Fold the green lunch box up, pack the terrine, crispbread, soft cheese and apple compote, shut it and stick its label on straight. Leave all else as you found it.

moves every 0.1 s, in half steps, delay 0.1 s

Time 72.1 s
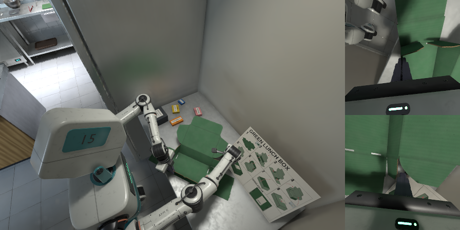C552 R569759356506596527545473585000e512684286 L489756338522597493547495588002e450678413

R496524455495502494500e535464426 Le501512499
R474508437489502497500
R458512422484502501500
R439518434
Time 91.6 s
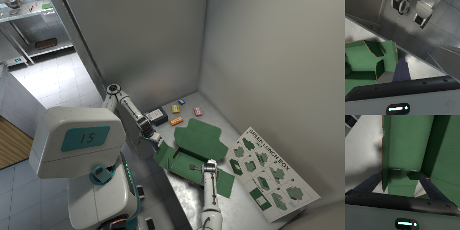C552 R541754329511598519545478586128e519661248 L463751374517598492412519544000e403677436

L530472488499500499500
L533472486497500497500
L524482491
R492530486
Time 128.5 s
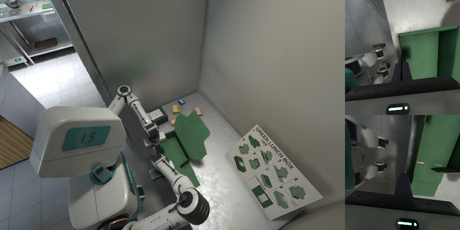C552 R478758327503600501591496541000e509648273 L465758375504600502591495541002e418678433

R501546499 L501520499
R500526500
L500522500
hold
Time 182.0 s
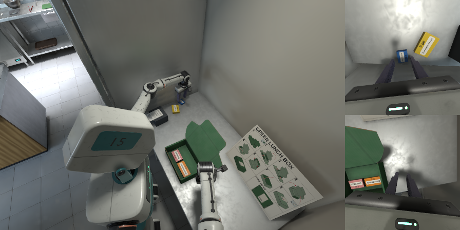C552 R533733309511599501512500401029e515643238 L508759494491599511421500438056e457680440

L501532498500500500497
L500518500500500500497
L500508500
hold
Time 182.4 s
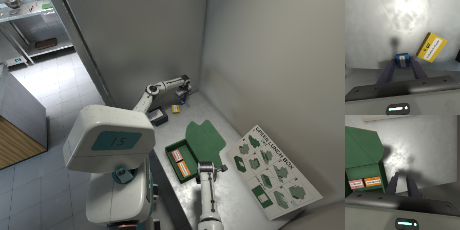C552 R533733309511599501512500401029e515643238 L508767494491599511421500438053e459683439

L500500500500500500496
hold
L500500500500500500497
hold
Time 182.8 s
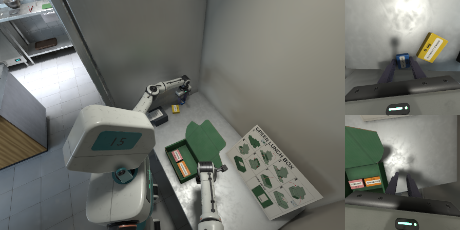C552 R533733309511599501512500401029e515643238 L508767494491599511421500438049e459684439

L500500500500500500497
hold
L500500500500500500497
hold
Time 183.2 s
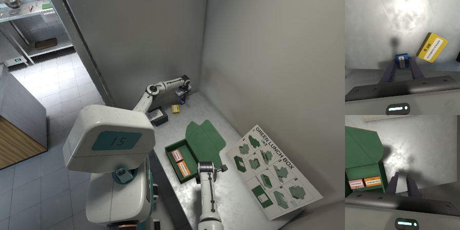C552 R533733309511599501512500401029e515643238 L508767494491599511421500438043e459684439

hold
hold
L500492500
L500482500
L500468500
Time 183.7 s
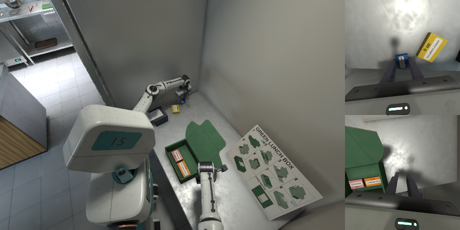C552 R533733309511599501512500401029e515643238 L508766494491599511421500438041e459683439

L500460500
L500472500
L500490500
hold
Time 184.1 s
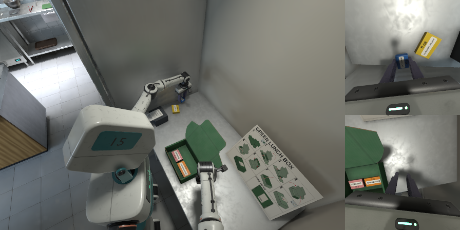C552 R533733309511599501512500401029e515643238 L508759494491599511421500438041e457681439

hold
L501452498
L501408491500502500500e482464503
L495414465500512500500
L491442439500522500500
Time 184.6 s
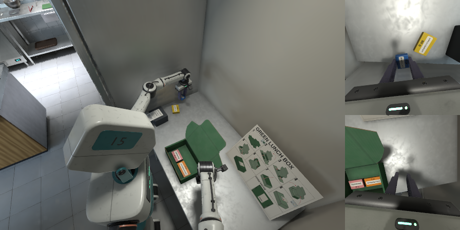C552 R533733309510599501512500401029e515643238 L508749494491599511421500439041e455677440

L490462418500528500500
L488472401499534502500
L487476391497538501500
L488478389497538501500
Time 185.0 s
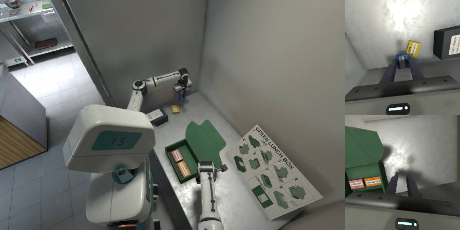C552 R533733309510599501512500401029e515643238 L506739476494599514410500457041e439677443

L488478389499538502500
L488478389497540501500
L486478388497540501500
L487478386497538501500
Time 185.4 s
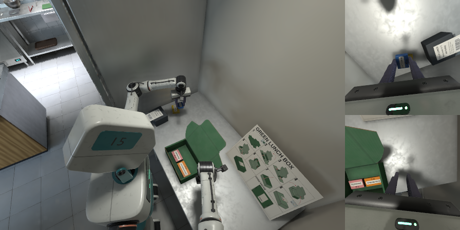C552 R533733309510599501512500401029e515643238 L503734452498599515401501485041e431680443

L489478387496538502500
L489480387498538503500
L498488388499540502500
L510502386497540501500e541470496
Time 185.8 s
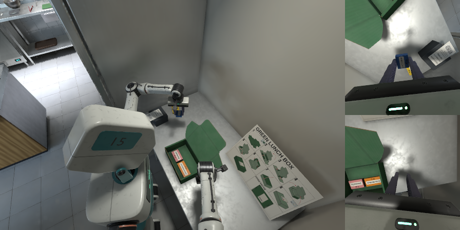C552 R533733309510599501512500401029e515643238 L501729428502599515401500514041e431680443

L522514386496540502500
L530518388496540502500
L532524389497538501500
L532524389497538501500e588462475
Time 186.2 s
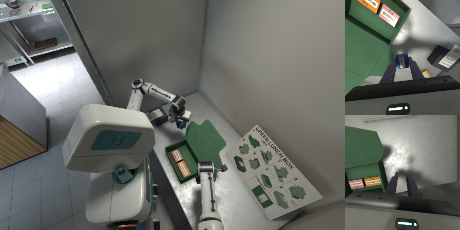C552 R533733309511599501512500401029e515643238 L505731404506599514410500543041e443673442

L532522389497540501500e591460467
L533522387497540501500e596468458
L531524386497540501500e598476450
L533524387497540501500e596482442
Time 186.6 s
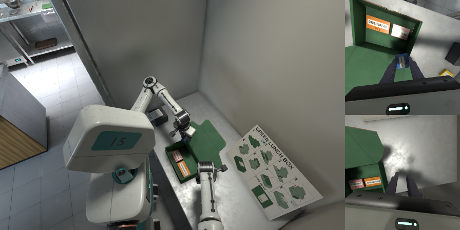C552 R533733309511599501512500401029e515643238 L512735380510599511426499567041e464664435

L532524389497538501500e592486433
L532524389497538501500
L525544408498532499500
L516578440498522499500
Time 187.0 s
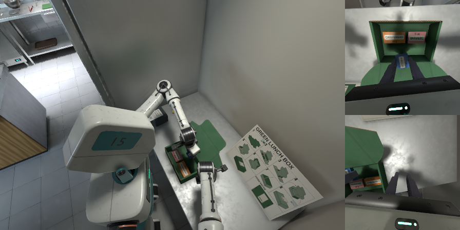C552 R533733309511599501512500401029e515643238 L519740356512599508449499586041e485661420

L508592470
L503586488
L499570497e511534497
L498552499498502499500e506522497
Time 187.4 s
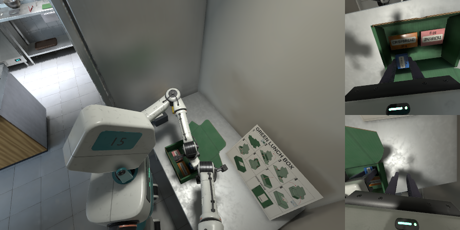C552 R533733309511599501512500401029e515643238 L522758348513599507457499590041e494670413

L500532500
L500518500500500500512
L500508500
L500502500
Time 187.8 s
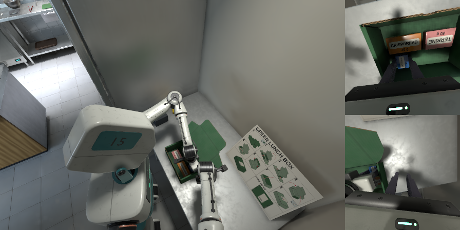C552 R533733309511599501512500401029e515643238 L521766348513599506458500591041e495674412

hold
hold
hold
hold
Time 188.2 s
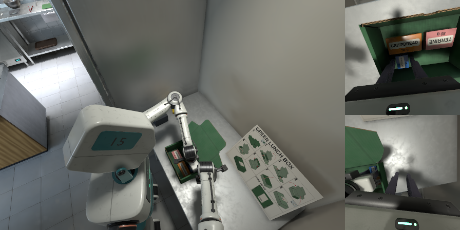C552 R533733309511599501512500401029e515643238 L521766348513599506458500591053e495674412

hold
L500450500
L498402503500500500503
L492392518499502502500
L486408540499504502507e449454540
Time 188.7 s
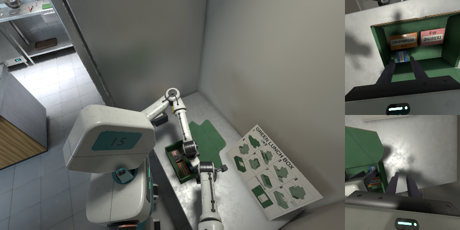C552 R533733309511599502512500401029e515643238 L521753349513599506458500591053e493669414

L476444574499506502500
L466476598500506504513
L462490610500508504500
L464492611500508504505
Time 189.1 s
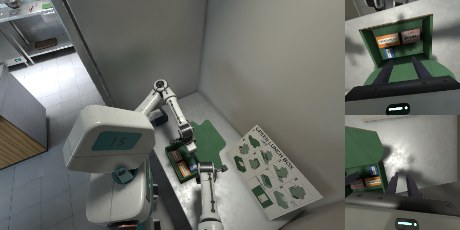C552 R533733309510599502512500401029e515643238 L515742366511599504462500593066e477664427

L464492611500508504500
L464492611501508505505
L464492611502508504500
L464492611501508503506
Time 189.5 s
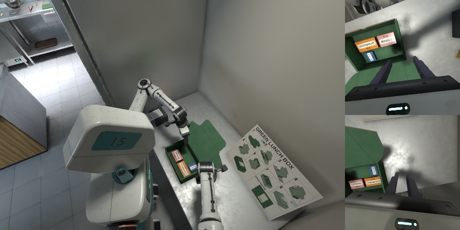C552 R533733309510599502512500401029e515643238 L507740390509600503468500595076e451673441

L468496611500506504500
L473502614501506505505
L481510616501508505500
L487516615502508504505
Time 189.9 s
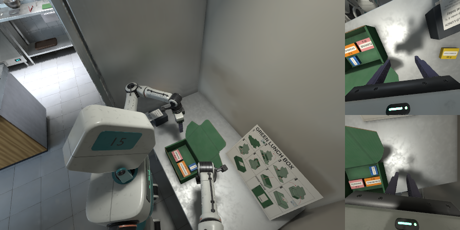C552 R533733309510599502512500401029e515643238 L500740415506600501474501597087e429681443

L489518616502508504500
L490518617502508504505
Re500498500 L491520615502508504500e492510498
L491520615501508503506
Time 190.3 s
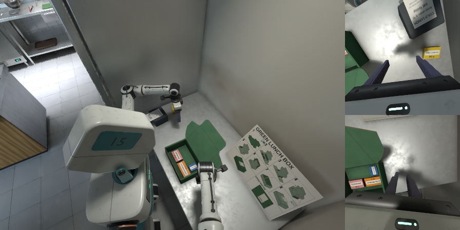C552 R533733309511599502512500401029e515643238 L498744440504600500480500598097e421684442

L492518618501506503500
L490522614501506505503
L492534602502506504500
L496546583503506502500
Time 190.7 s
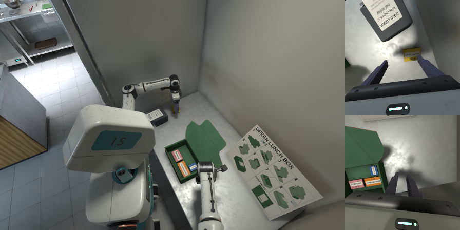C552 R533733309511599502512500401029e515643238 L495748465501600499486501599106e423684442

L499532550
L502510517
hold
hold
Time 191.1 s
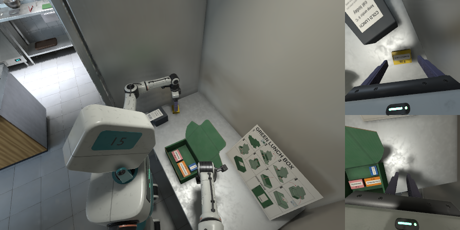C552 R533733309511599501512500401029e515643238 L495754473500600500488500599106e426683443

L503526499
L504550498500500500497
L504554498500500500496
L501548498
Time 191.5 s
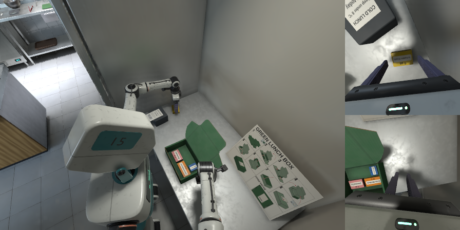C552 R533733309511599501512500401029e515643238 L495761473500600500488500599105e427683443

L500534500500500500497
L500520500
L500508500500500500497
hold
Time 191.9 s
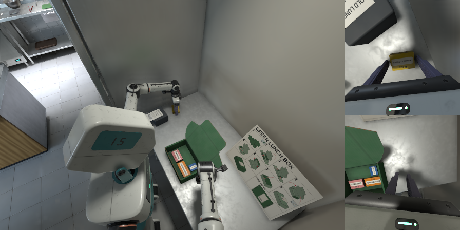C552 R533733309511599501512500401029e515643238 L495767473500600500488500599096e429683443

L500500500501500498497
hold
L500498500500500500497
hold
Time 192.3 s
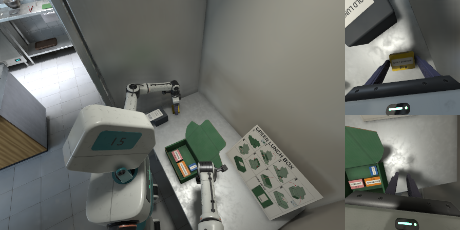C552 R533733309511599501512500401029e515643238 L495768473500600500488500599090e428683443

L500500500500500500497
hold
L500500500500500500497
hold
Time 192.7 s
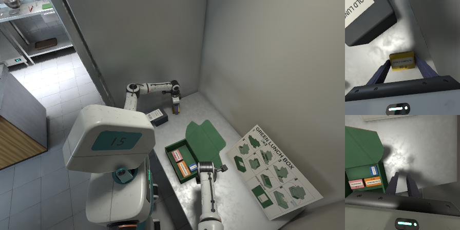C552 R533733309511599501512500401029e515643238 L495767473500600500488500599084e428683443

L500500500500500500497
hold
L500500500500500500497
hold
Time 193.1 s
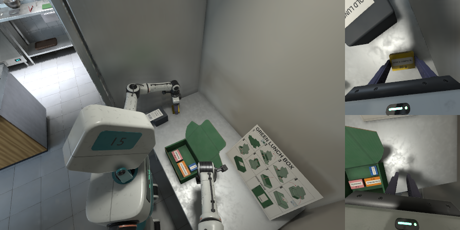C552 R533733309511599501512500401029e515643238 L495767473500600500488500599079e428683443

L500500500500500500497
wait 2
L500496500
L500490500
L500476500
L500460500
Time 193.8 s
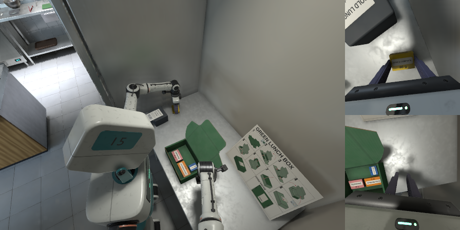C552 R533733309511599501512500401029e515643238 L495766473500600500488500599078e428683443

L500462500
L500480500
hold
hold
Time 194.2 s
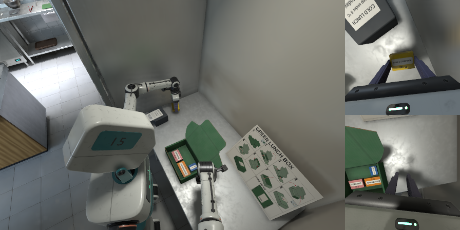C552 R533733309511599501512500401029e515643238 L495760473500600500488500599078e427683443

L502478464500496500500
L505456427500494500500
L506456406500492500500
L506470397499492502500
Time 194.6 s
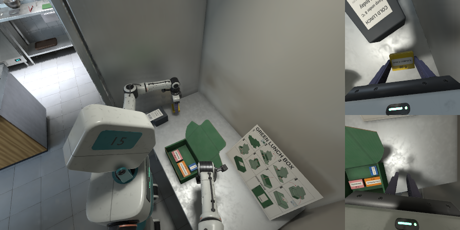C552 R533733310511599501512500401029e515643238 L496755465500600500486500599078e424684443

L506476393497492501500e495508497
L506476393497490501500
L506476393497490501500
L507476391497492501500
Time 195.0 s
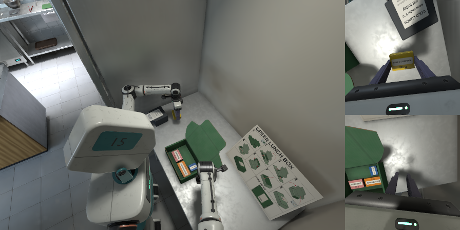C552 R533734309510599501512500401029e515644238 L497749443500600501479499598078e422685442

L507476391499492502500
L507476391499490502500
L507476391497490501500e545478503
L507476391497492501500e551470499
